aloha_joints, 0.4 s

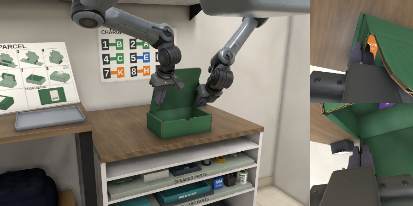R joints 72 27 -132 111 -29 -84 -14, 426 -161 127, 78 -14 -61, 21 98 5, 6. L joints 69 22 -104 105 -65 -51 166, 441 46 157, 46 -4 -89, -1 -100 4, 6. Torso joints 637. Base. Camera -471 575 414, 84 -47 -25, -49 -87 -1
[1.202, 0.378, -1.807, 1.833, -1.127, -0.891, 2.901, 0.06, 1.253, 0.463, -2.309, 1.940, -0.513, -1.467, -0.247, 0.06, 0.637, 0.000, 0.000, 0.000]

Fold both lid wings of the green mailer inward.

[1.131, 0.433, -1.935, 1.903, -0.750, -1.185, 2.621, 0.00, 1.250, 0.263, -2.543, 1.838, -0.428, -1.649, -0.095, 0.00, 0.636, 0.000, 0.000, 0.000]
